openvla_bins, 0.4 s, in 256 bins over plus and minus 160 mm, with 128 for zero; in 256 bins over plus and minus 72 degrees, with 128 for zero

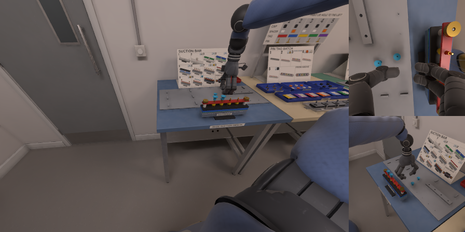R 306 -151 721, 0 79 62, -4 62 -79, 32, tips 0 -28 158, 15 26 160, -15 26 160. Base. Camera 428, 0 -78 -63

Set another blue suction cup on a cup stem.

140 143 171 128 132 131 54 128 128 128 128 128 128 128 128 128 128 128 128
